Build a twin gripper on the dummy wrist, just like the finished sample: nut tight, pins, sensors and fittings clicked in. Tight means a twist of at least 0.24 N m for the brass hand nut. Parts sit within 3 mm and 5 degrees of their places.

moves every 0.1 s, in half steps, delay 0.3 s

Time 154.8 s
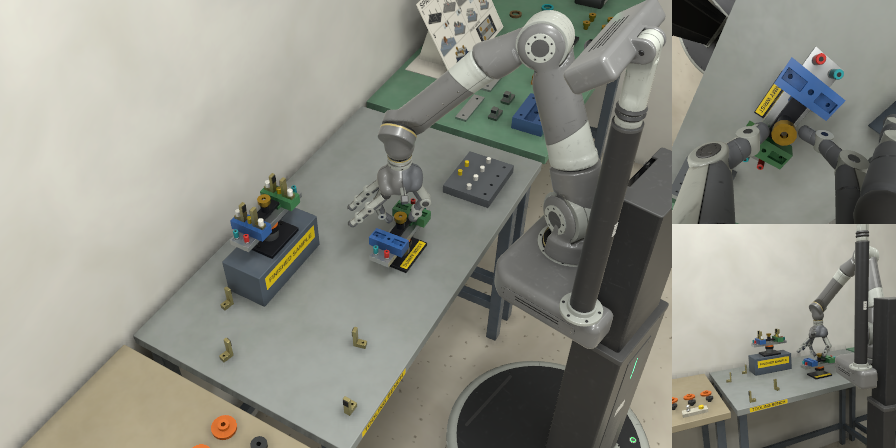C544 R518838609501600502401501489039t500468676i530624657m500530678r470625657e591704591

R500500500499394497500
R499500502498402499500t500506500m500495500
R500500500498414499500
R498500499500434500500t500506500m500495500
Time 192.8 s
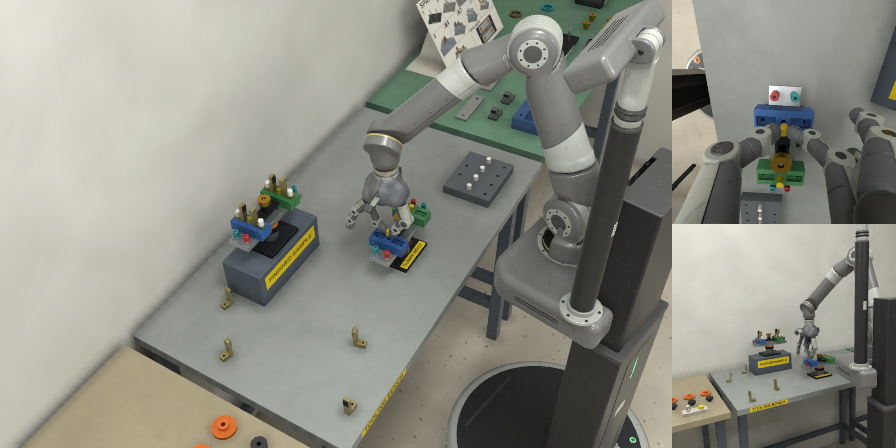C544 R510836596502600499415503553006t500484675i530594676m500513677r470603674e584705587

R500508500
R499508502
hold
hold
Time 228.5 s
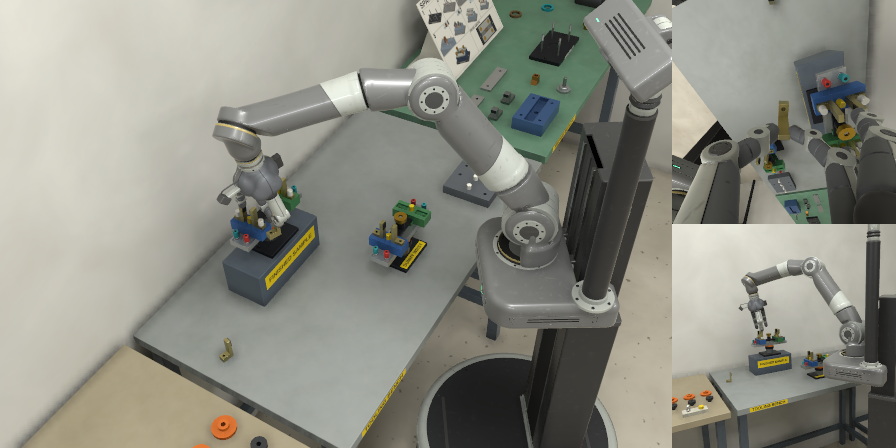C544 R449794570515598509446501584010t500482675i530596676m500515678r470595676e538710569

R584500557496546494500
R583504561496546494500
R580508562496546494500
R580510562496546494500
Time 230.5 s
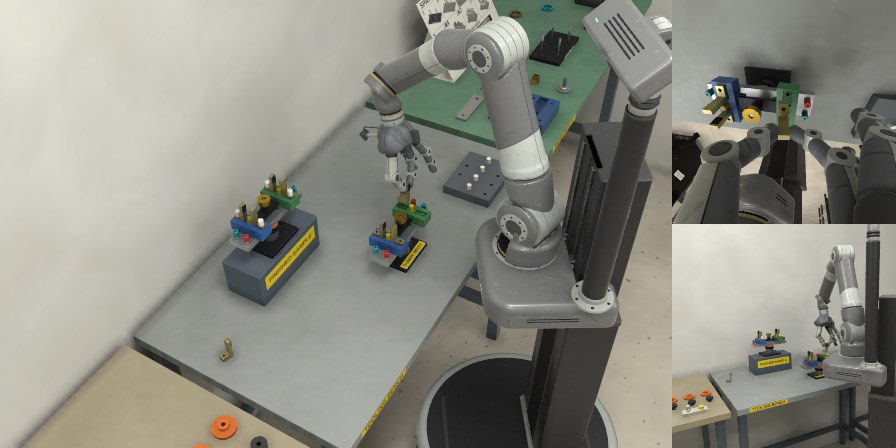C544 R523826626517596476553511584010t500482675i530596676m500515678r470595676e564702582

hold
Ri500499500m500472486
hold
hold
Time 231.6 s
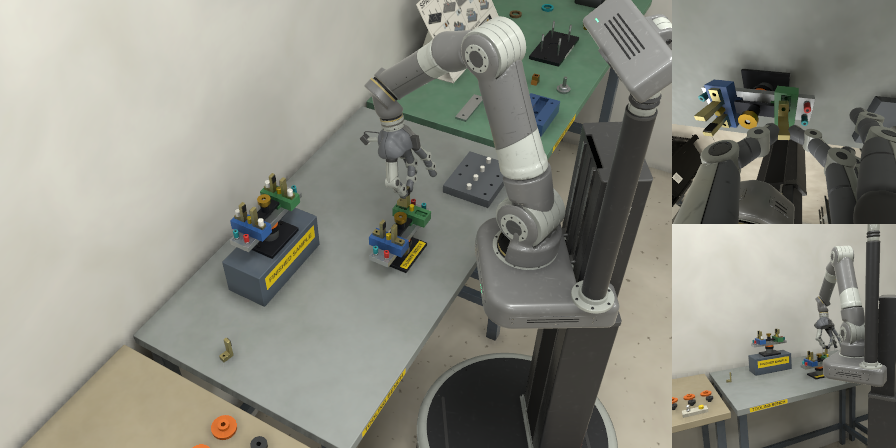C544 R523829626516596477554511583010t500482675i530595676m500515678r470595676e563703583

R502506501
R498502504
R498500505
R499500508
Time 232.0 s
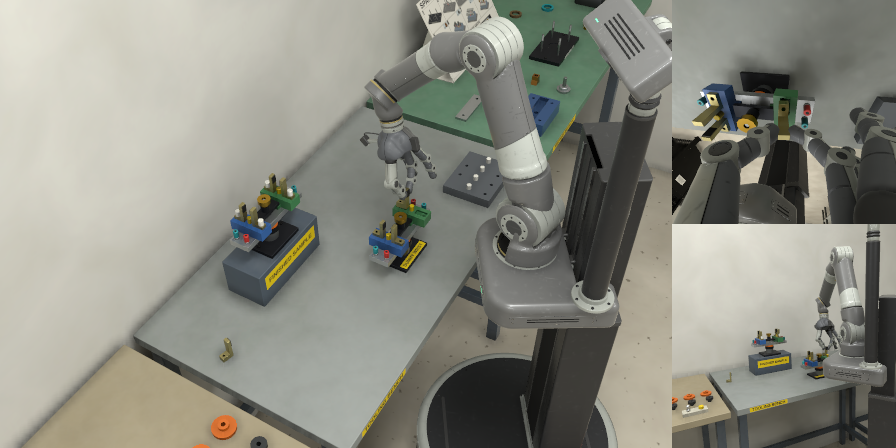C544 R523831626516596477555511583010t500482675i530595676m500515678r470595676e562703584

R499500506502500501500
R498500499506500501500
R499500493513500501500
R500500491515500500500
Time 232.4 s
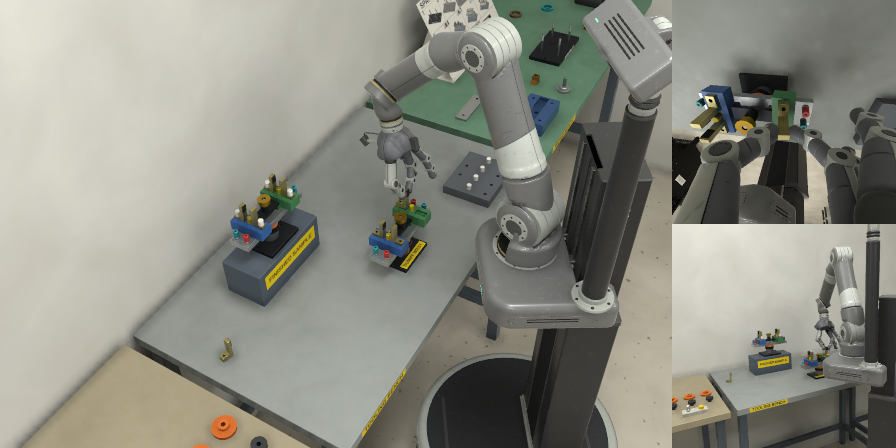C544 R522831628516596477555511583010t500482675i530595676m500515678r470595676e562703585

R501502492515500500500
R499502493515500500500
R500504491513500501500
R501504492
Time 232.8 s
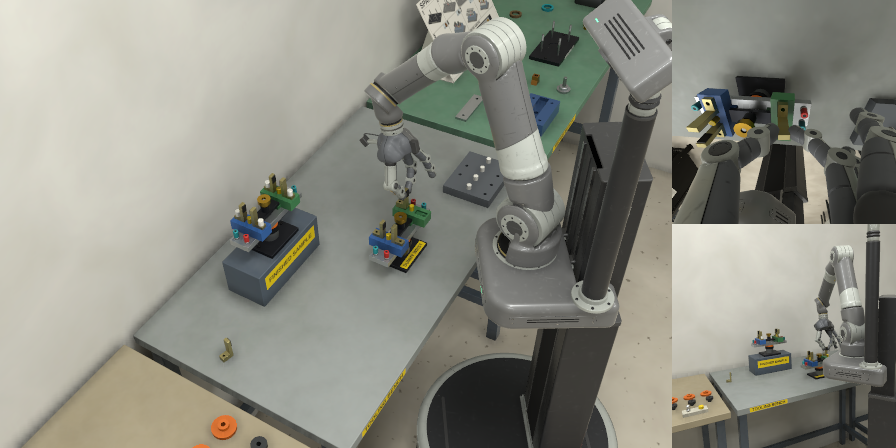C544 R522831626516598486555503583010t500482675i530595676m500515678r470595676e564701580

R502504496503500499500
R501504498
R500504496
hold
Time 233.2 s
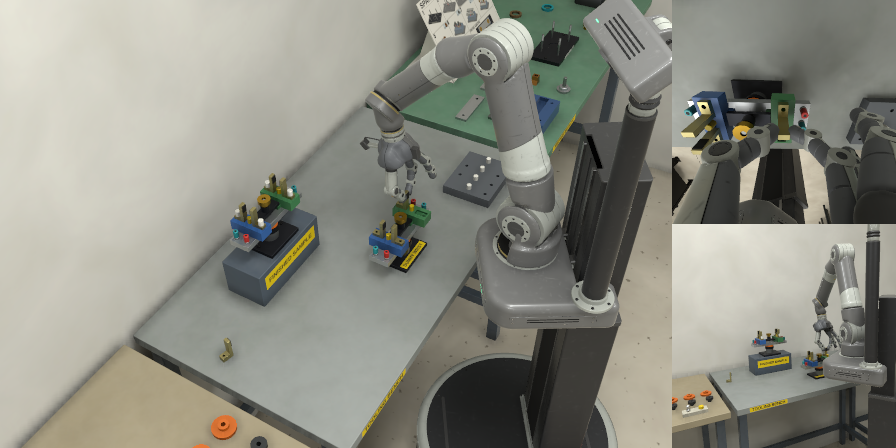C544 R523832625515599493555498584010t500482675i530595676m500515678r470595676e566701577

hold
Rt500515494m500474488
Rt500507497m500488495
Rt500499500m500501500
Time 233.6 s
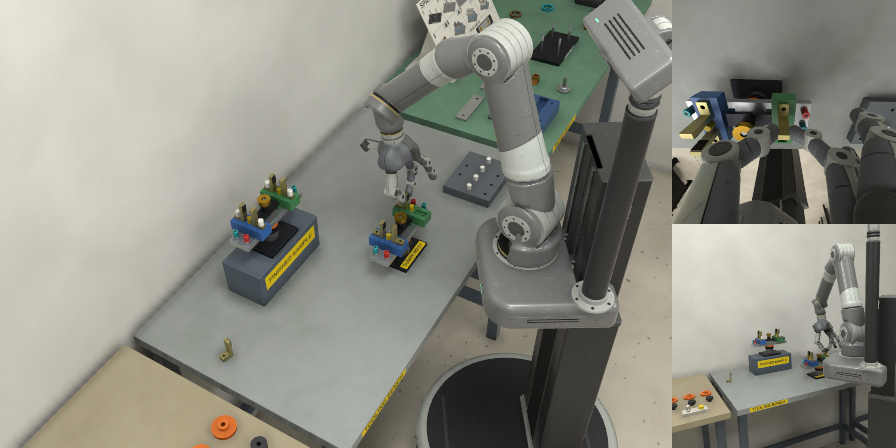C544 R523833625516598493555497583010t500482675i530595676m500515678r470595676e566701577

Rt500498500m500502500
Rt500497500m500502500
R502500501t500496500m500503500
Rt500494500i500511494m500506500r500511494
R500498500i500520489m500505500r500520489
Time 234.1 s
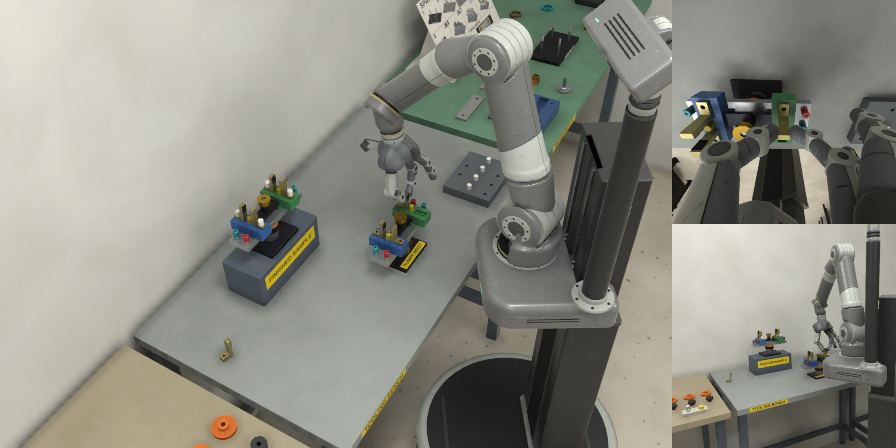C544 R522833624516598493555497583014t500480675i530595676m500518678r470595676e566701577

Rt500498500i500520488r500520488
R500492500i500518488r500514490
R500480500i500512491r500511491
R499468493500496500500i500508494r500508494
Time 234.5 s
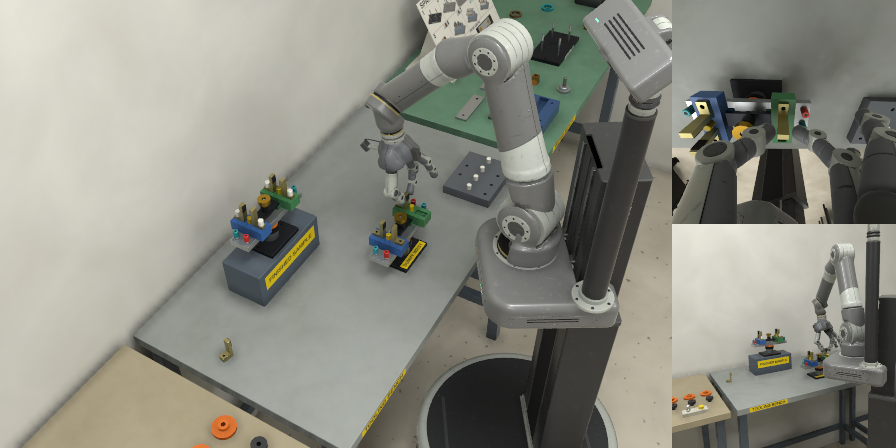C544 R523833625516598493555497583024t500475676i530604671m500522678r470604671e566701577

R497460483500490500500r500506495
R488460464500478500500t500499501i500502498r500503498
R473464442499464502500
R459472429499452502500t500499500
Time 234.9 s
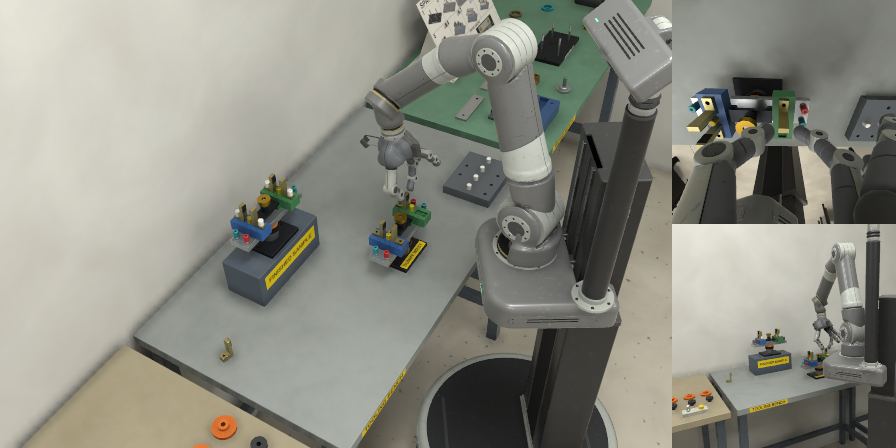C544 R522828624516598493554497584025t500475676i530623659m500523678r470621659e568700575

R451480428499444502500i500503497
R446488430499440502500
R447494433499438502500
R448498435499438502500
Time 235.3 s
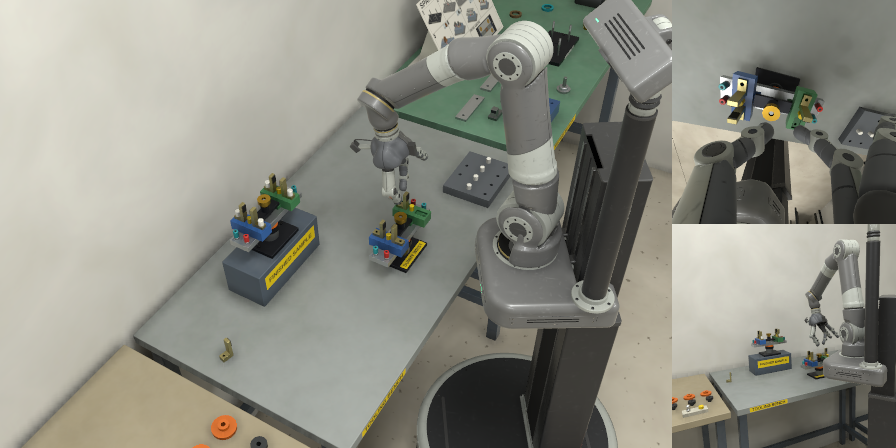C544 R515820611516599498525497597026t500474676i530622659m500523678r470624657e574697567

R448502440498436504500
R448504444498434504500
R449506447497434503500
R449508447497434503500
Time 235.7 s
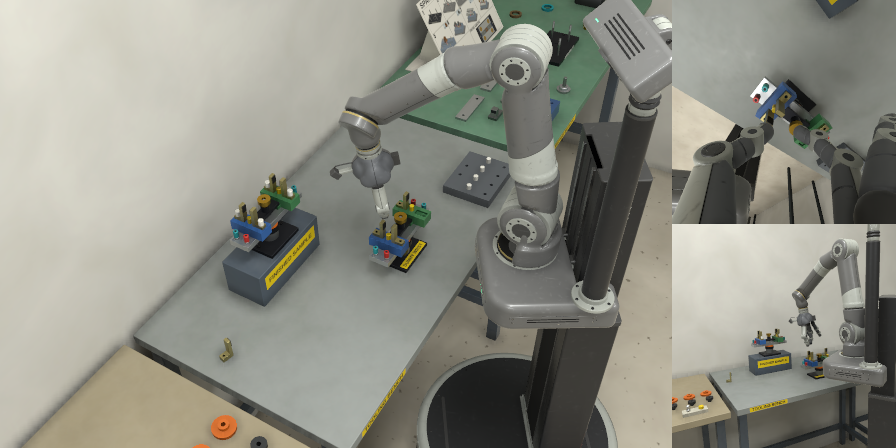C544 R503819596514599506477497597026t500474676i530622659m500523678r470624657e572698564

R450508450497434503500
R449508451497434503500
R451510452497434501500
R450510454497432503500
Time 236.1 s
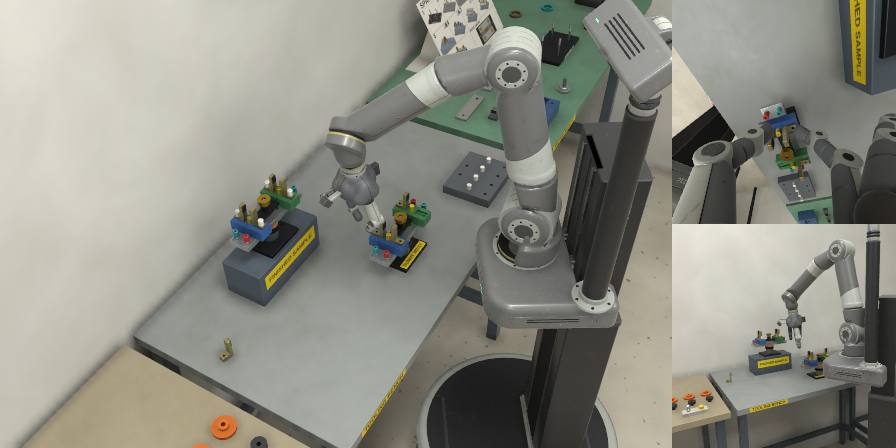C544 R492820584508599510432498573026t500474676i530622659m500523678r470624657e568698564

R452512455497432503500
R450510456497432501500
R450512456497432501500
R449514458496432500500e464512517
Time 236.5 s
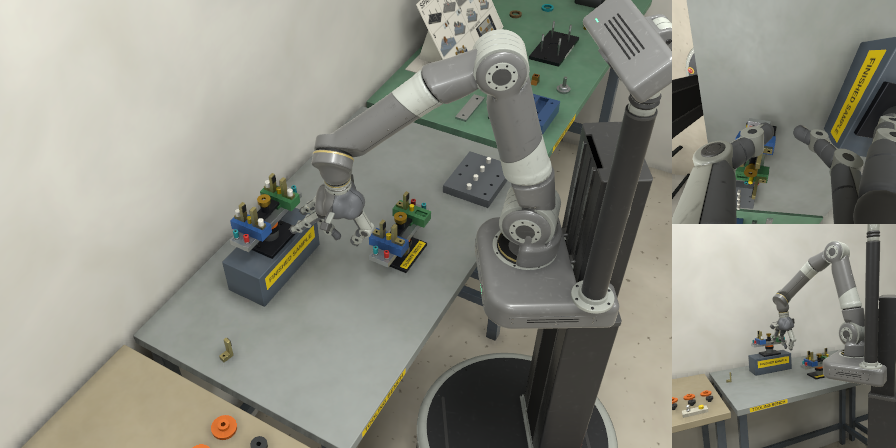C544 R480823574502599510404499529026t500474676i530622659m500523678r470624657e561700565

R451514457496432500500
R451514458497432501500
R449516458498430499500
R448516459498432499500
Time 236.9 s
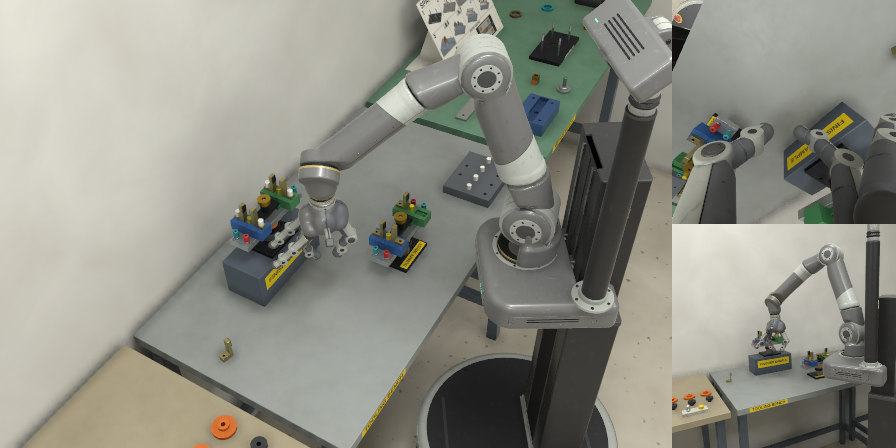C544 R469826564497600507403499476026t500474676i530622659m500523678r470624657e552703568

R448516459498432499500
R446518459496432498500
R444520458498434499500
R442520459498434499500
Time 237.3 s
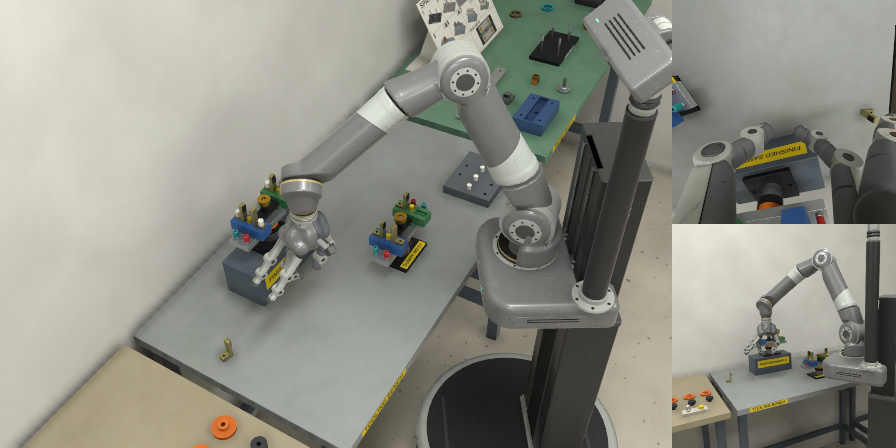C544 R457829555496600504429500430026t500474676i530622659m500523678r470624657e541709571

R442520457498434499500
R442522459500434500500
R438524457500436500500
R435526458501438498500
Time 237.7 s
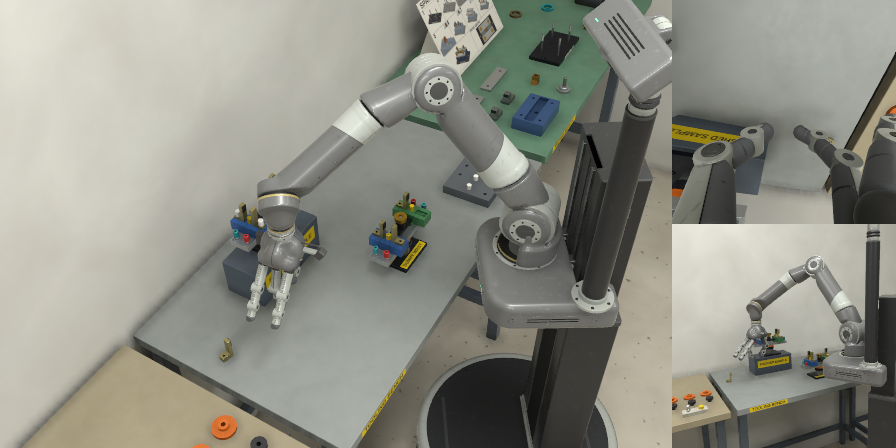C544 R445833545497600500473499404026t500474676i530622659m500523678r470624657e528718573

R433528459501438498500
R428532459500440500500
R427534463500444500500
R432534470502452501500
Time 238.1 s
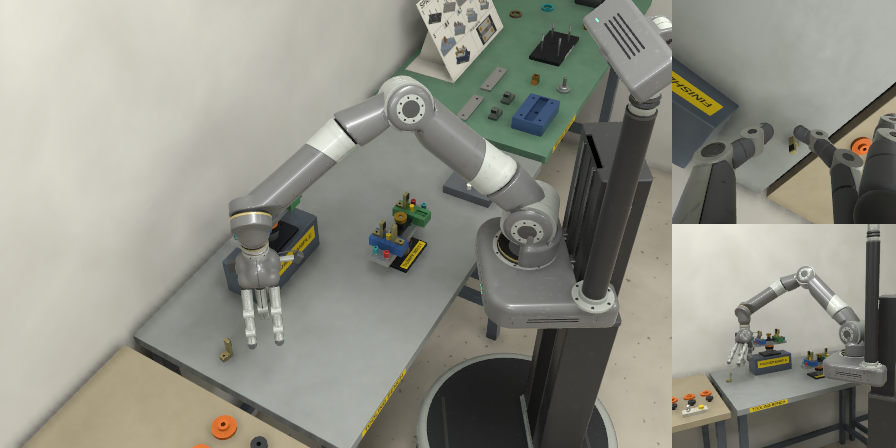C544 R431839536499600499523500403026t500474676i530622659m500523678r470624657e513732572

R441534480502462501500
R456526491501472503500
R470518500501484503500
R483510503499492502500
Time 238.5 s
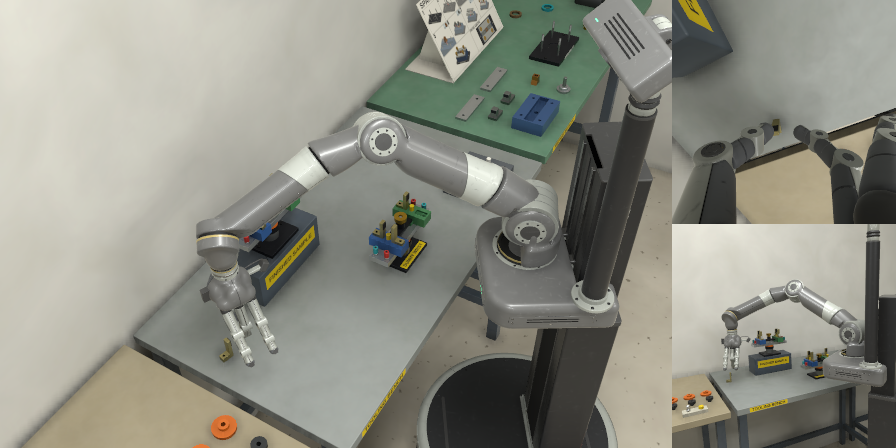C544 R416846529501600500559499419026t500474676i530622659m500523678r470624657e501749565

hold
hold
hold
hold
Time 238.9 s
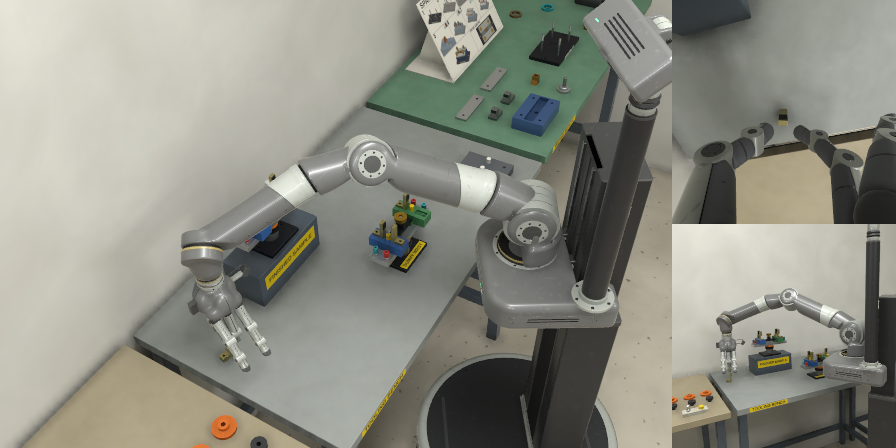C544 R410850529501600500568499427026t500474676i530622659m500523678r470624657e499754563

hold
hold
hold
R500508500
R500516500502502501500
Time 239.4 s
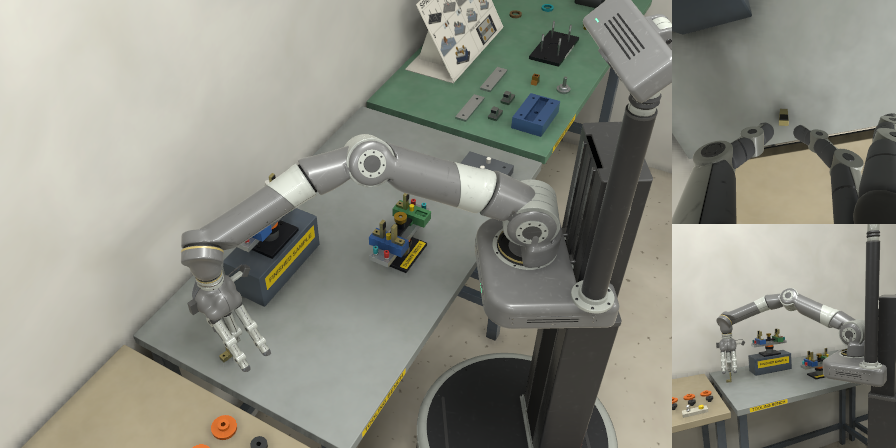C544 R410850529500600499568500427026t500474676i530622659m500523678r470624657e499754563

R500528500502504501500
R500534500500504500500t500504500i500502498m500495500
R499530502t500505500m500494500
R499520502m500494500e494514508
Rt500505500i500503497m500494500
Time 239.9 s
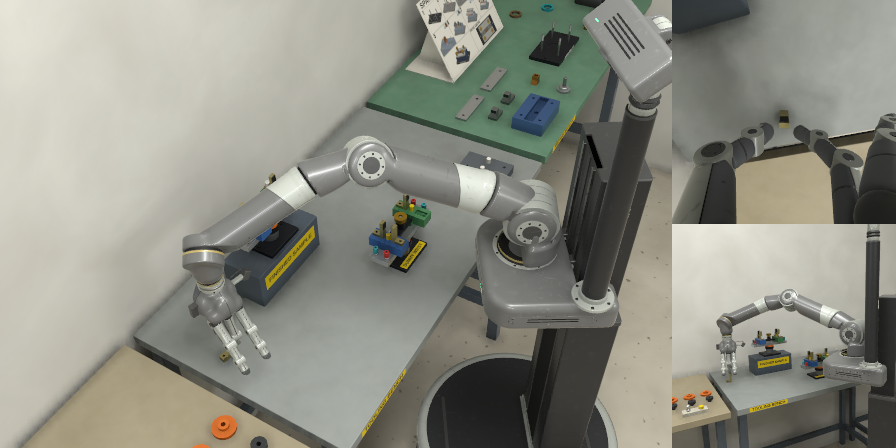C544 R410854529500600500567500425026t500474676i530622659m500523678r470624657e498756563

Rt500505500m500494500
R500500500t500505500m500498499
Rt500505498i500502498m500490496r500498502
Rt500511495i500499501m500480491r500493506
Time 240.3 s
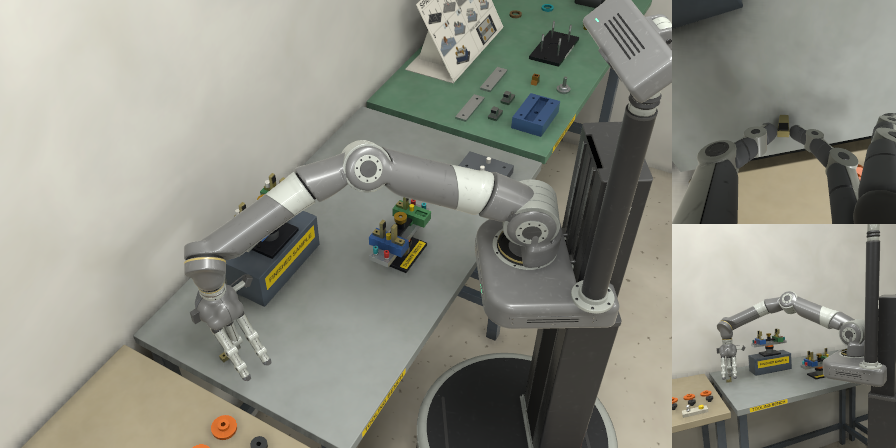C544 R410858529500600500566500425014t500479676i530621660m500517679r470624657e497758564

Rt500515493i500495504m500472487
Ri500493505m500474487r500492506
Rt500516493i500492506m500473487r500492506
R500498500i500492506r500492506
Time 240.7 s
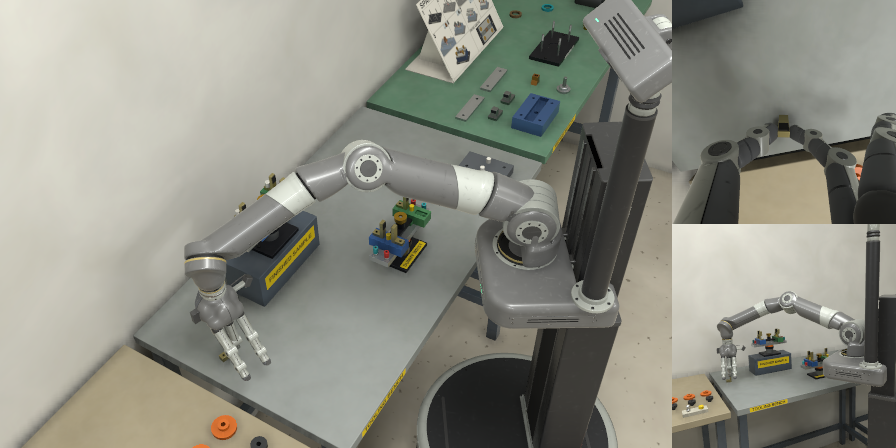C544 R410858529500600500566500425011t500481675i530619662m500515678r470621661e497758564

R504488500500502500500t500517493i500492505m500472486r500492505
R511476500500506500500i500495503r500492505
R527462503500516500500r500492505
R546454509500528500500i500496502r500492505
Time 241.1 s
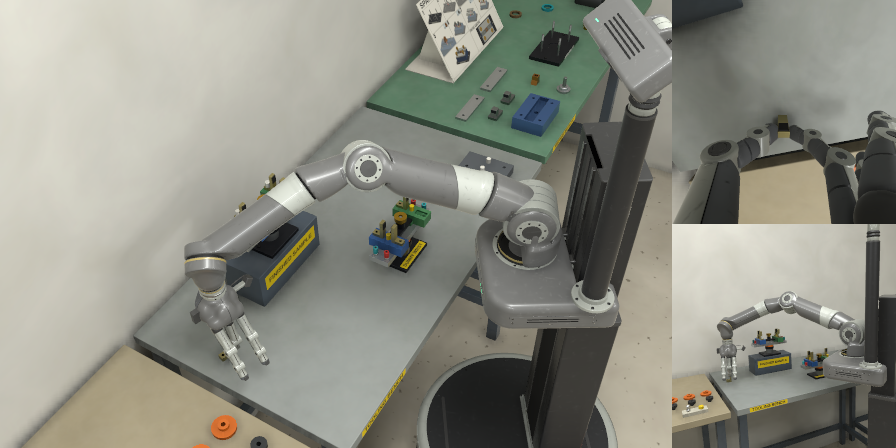C544 R410858529500600500566500425010t500482675i530612668m500515678r470612667e497758564

R564448519501540498500
R574446526501548498500i500495503
R573448532503554499500i500495502
R572452536502558496500
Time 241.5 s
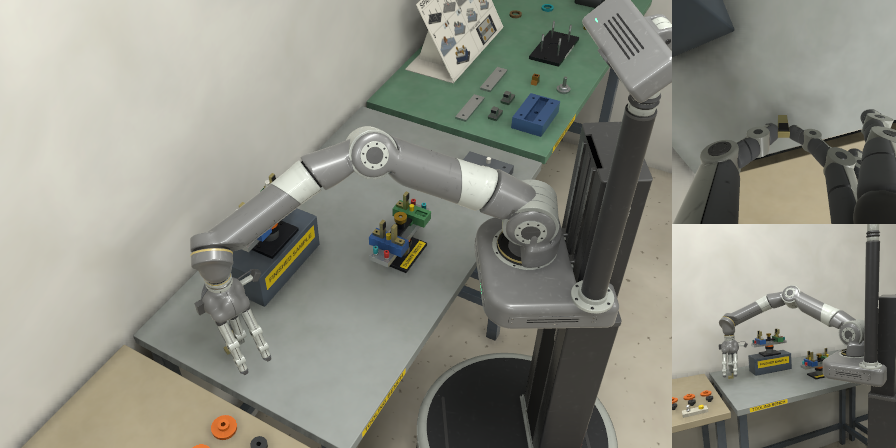C544 R418850530499600500553500415010t500482675i530604672m500515678r470602674e504744568

R569458537502560496500
R566462538502562496500i500496502
R566464538502564496500
R564466539502564496500
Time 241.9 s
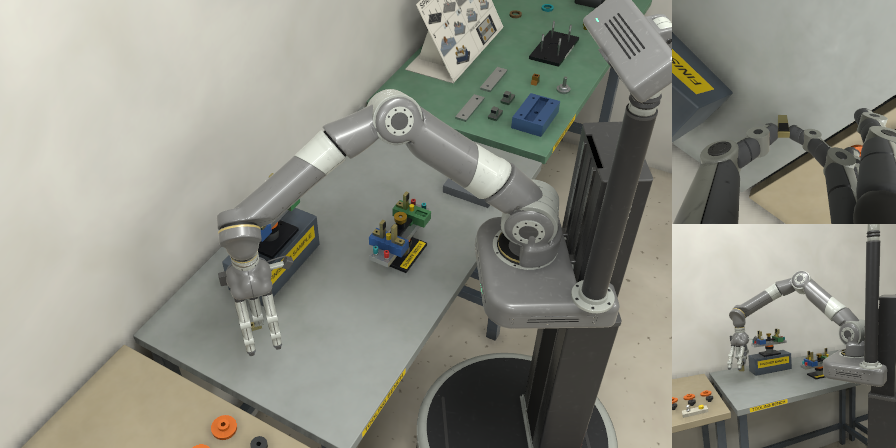C544 R432840536500600501519501402010t500482675i530599675m500515678r470600675e514730571

R562470538500564496500
R559470539500564496500
R558472541502564496500
R559474539500566496500
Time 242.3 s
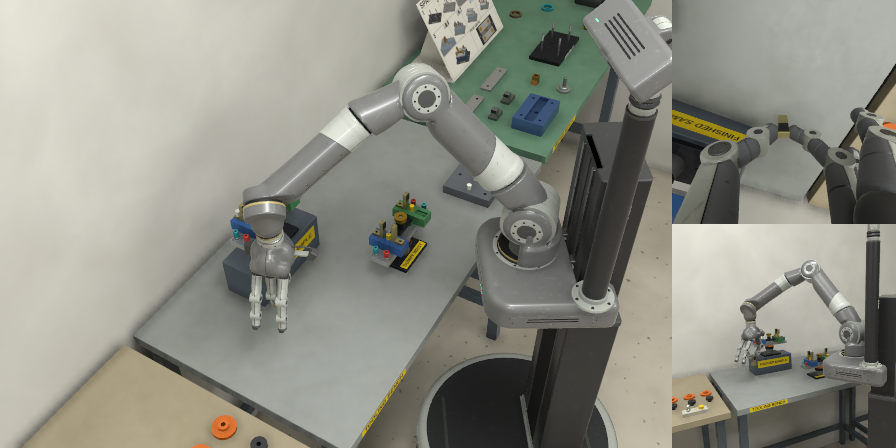C544 R448831546502600502465502406010t500482675i530595676m500515678r470600675e532715572

R557474538500566496500
R556476542500566496500
R556478542499566497500
R556478542499566497500
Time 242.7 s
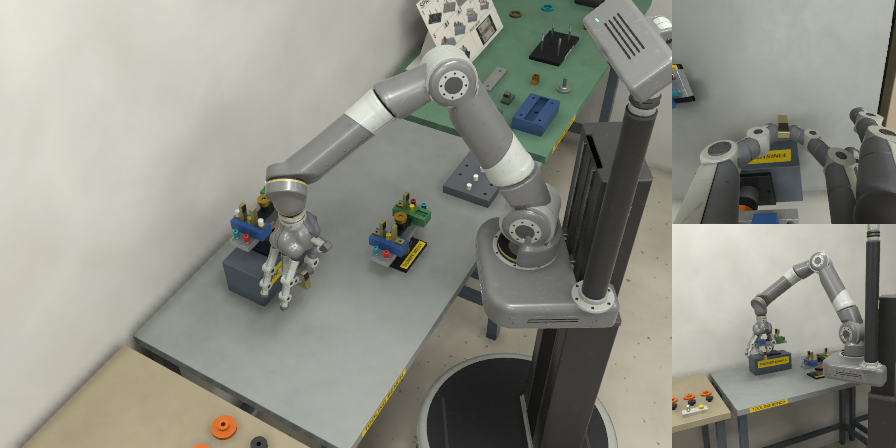C544 R462825554504600500424503436010t500482675i530595676m500515678r470600675e545707570

R556478542500566496500
R556480542500566496500
R557482545499566497500
R557482545499566497500
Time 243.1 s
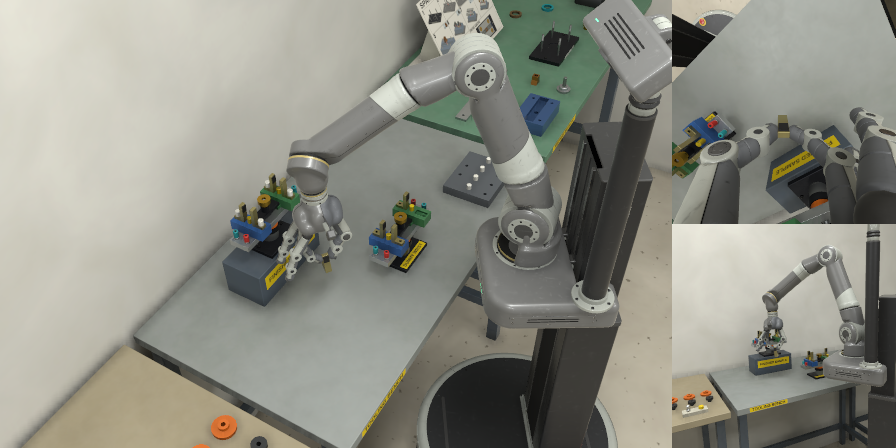C544 R474820563505600497402504482010t500482675i530595676m500515678r470600675e558701568

R557484545497566497500
R557486545496566498500
R556486547498566499500
R558486547499566497500
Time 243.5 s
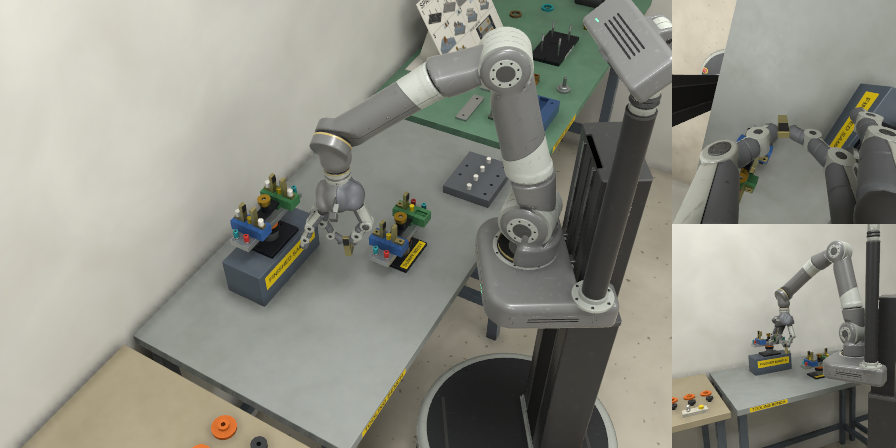C544 R485816572504600494404506527010t500482675i530595676m500515678r470600675e567698565

R559490550499564497500
R558492552498564499500
R560494553498564499500
R560496553498564499500
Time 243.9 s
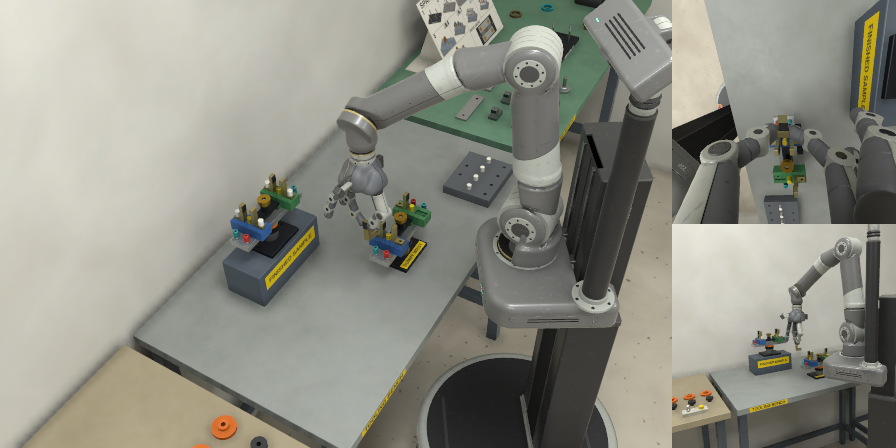C544 R500813583500600490435507575010t500482675i530595677m500515678r470600675e582696560

R560500557498562499500
R559504559498560499500e519502478
R560512562500558500500
R559520565500558500500
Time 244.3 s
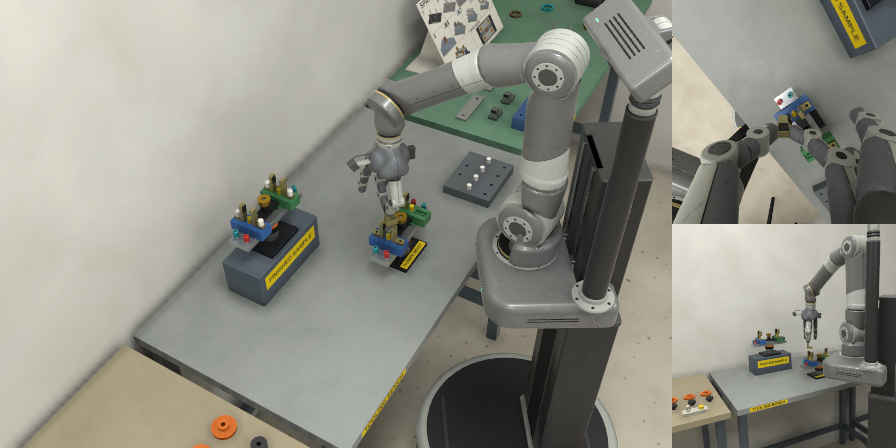C544 R511812593495599490473509596010t500482675i530595677m500515678r470600675e589696556

R552532565500554500500
R544544563500548500500
R529548552500540500500
R516546538502530501500
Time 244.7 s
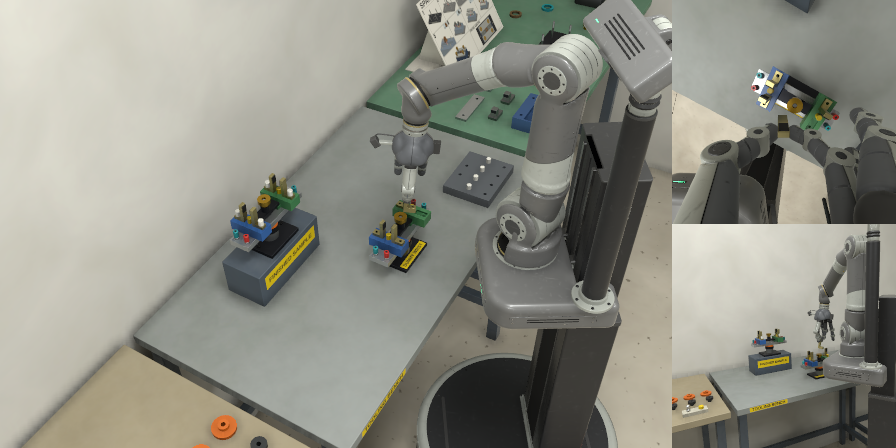C544 R526816609489599492524511597010t500482675i530595677m500515678r470600675e591696554

R507536525503520499500
R501524513503512499500
R498512505
hold
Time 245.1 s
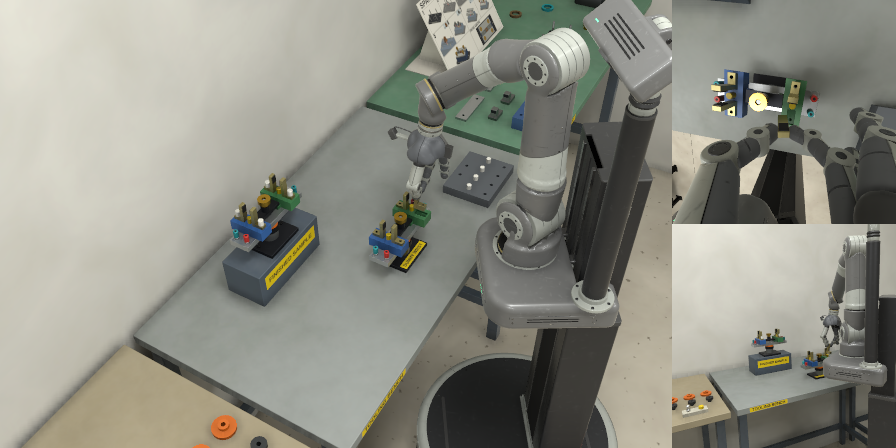C544 R532826619487599494550512586010t500482675i530595677m500515678r470600675e586696561

hold
hold
hold
hold
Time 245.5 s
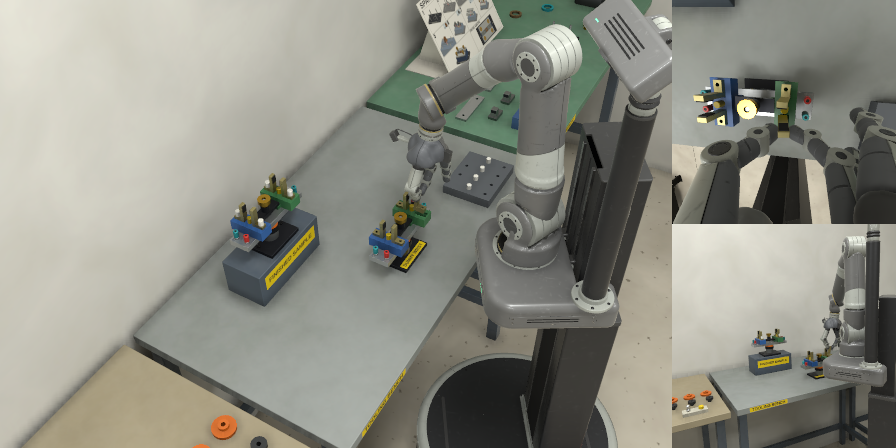C544 R532828621487599496553511584010t500482675i530595677m500515678r470600675e585696562

hold
R500502500499502502500
R502506501499508502500
R502508501499508502500
R502508501
R500508500500502500500
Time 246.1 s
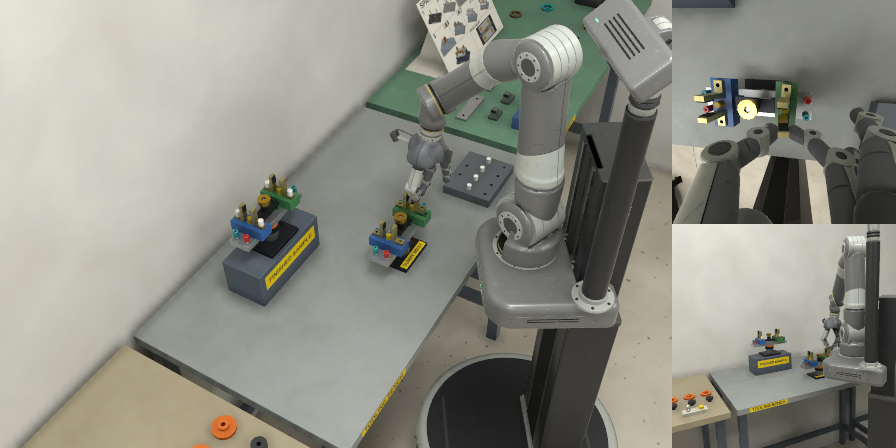C544 R532829621486599496555511583010t500482675i530595677m500515678r470600675e585696562

R500508500
R503506499
R504502500
R508500501
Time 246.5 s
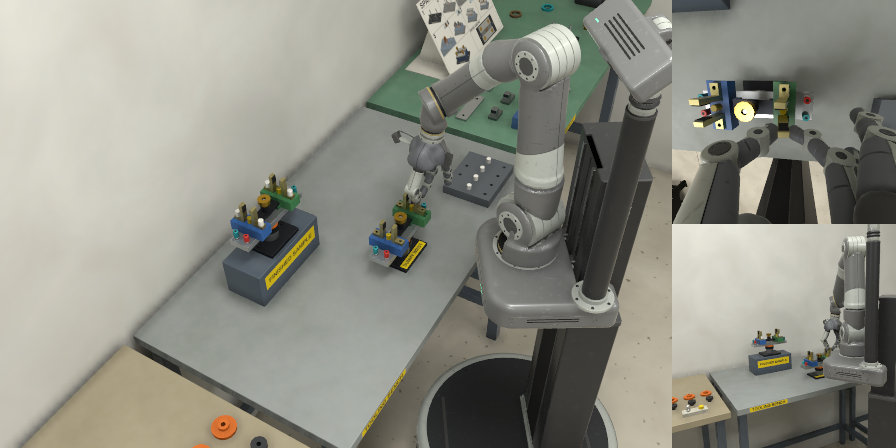C544 R532831621486599496557512582010t500482675i530595677m500515678r470600675e584696563

R508500501
R504500502502500496500
R498502499504500491500
R493502497506500487500
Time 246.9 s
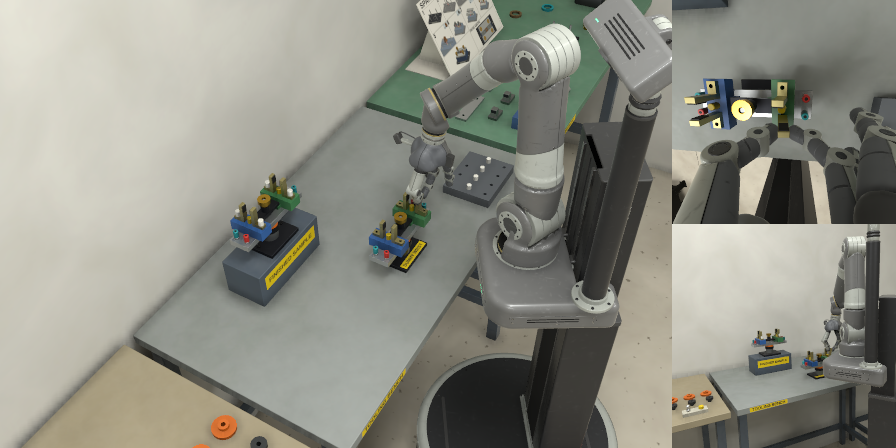C544 R533831621486599496556511582010t500482675i530595677m500515678r470600675e585696563

R491502496506500487500
R493502497506500487500
R493502497507500488500
R493502497507500490500
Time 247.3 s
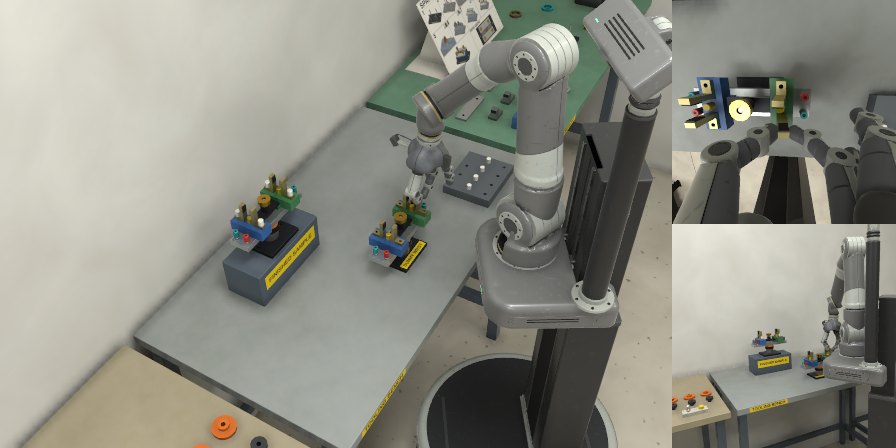C544 R532831620494600499557504582010t500482675i530595677m500515678r470600675e583696564

R495504498
R496504498
R496504498
R498504499
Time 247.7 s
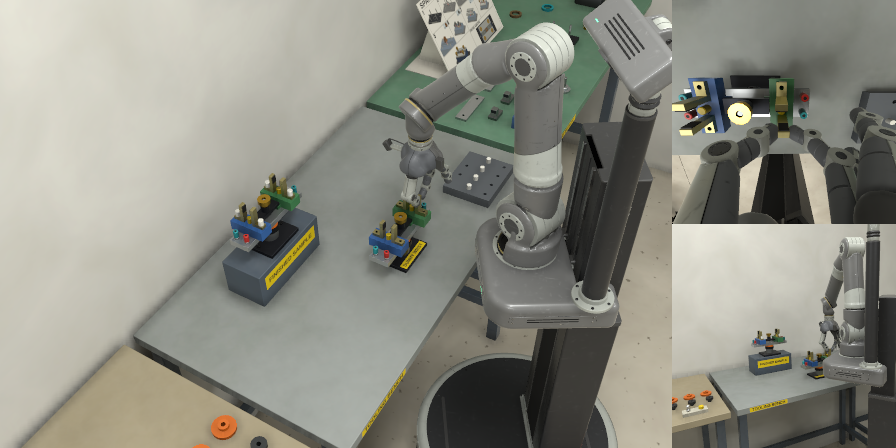C544 R531832620501600503557497582010t500482675i530595677m500515678r470600675e581697565

hold
hold
R500500500t500508497m500485494
Rt500501500m500499500
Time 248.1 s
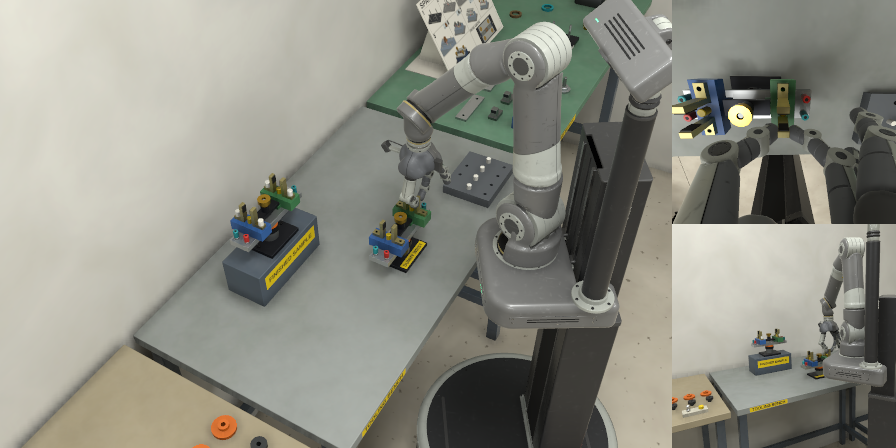C544 R531833620501600503557497582010t500482675i530595677m500515678r470600675e581697565

Rt500498500m500501500
R500500500t500497500m500502500
Rt500496500m500503500
Rt500494500i500509496m500507500r500507496
Ri500517491r500514491
Rt500498500i500517490m500504499r500519487
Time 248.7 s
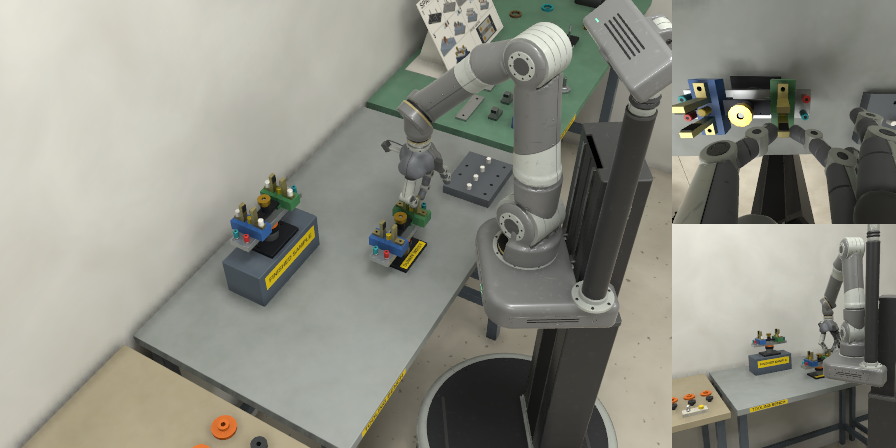C544 R531832620501600503557497582015t500479676i530595677m500517679r470600675e581697565

Ri500514491r500517488
R500492500i500512491r500512491
R500480500i500510491r500507494
R494462499i500506495
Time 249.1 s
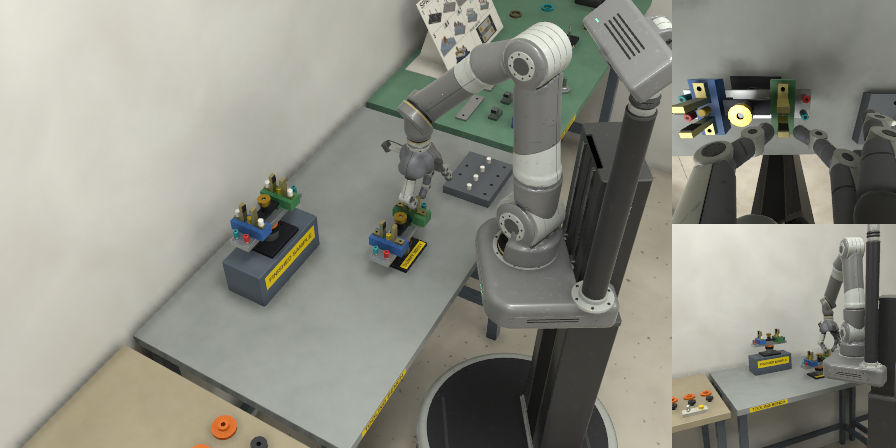C544 R531832620501600503557497582025t500474676i530609669m500523678r470612667e581697565

R484442497i500505496
R471438496r500503497
R463448495i500504496
R465468495r500504496
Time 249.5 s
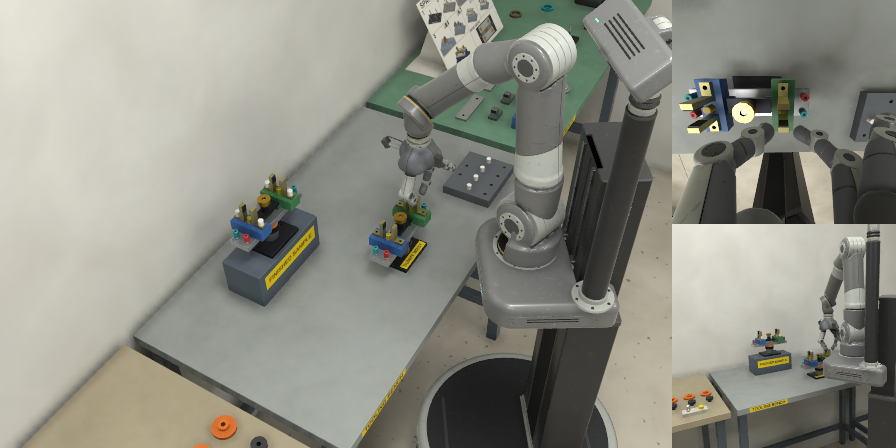C544 R530828620501600503557497582025t500475676i530619662m500523678r470622659e583696562

R476492496i500503497
R486506496i500505496
Rr500504496
Ri500503497r500503497
